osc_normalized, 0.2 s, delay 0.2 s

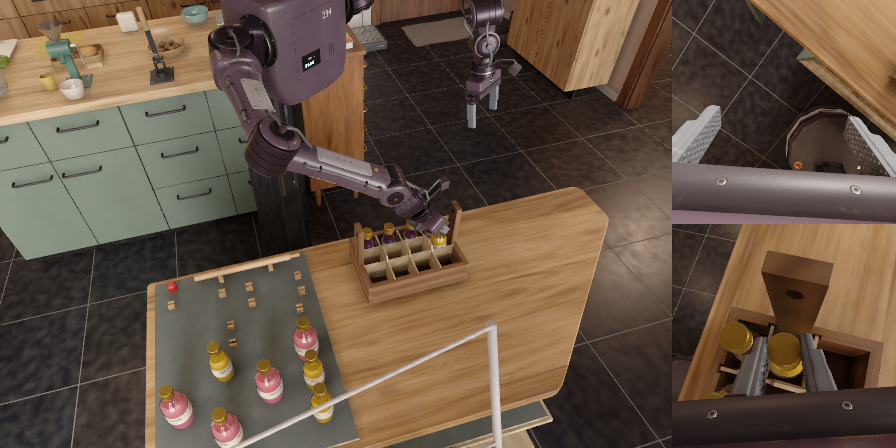R 548 -12 132, 17 59 -79, 96 -28 0, 27. L 474 314 282, 17 -1 -99, -3 -100 0, 110. Base. Camera 947 -859 1070, -48 52 -71, 77 64 -5

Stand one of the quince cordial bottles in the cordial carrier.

[0.000, 0.000, 0.000, 0.000, 0.000, 0.000, 0.29, 0.000, 0.000, 0.000, 0.000, 0.000, 0.000, -1.00, 0.000, 0.000, 0.000]
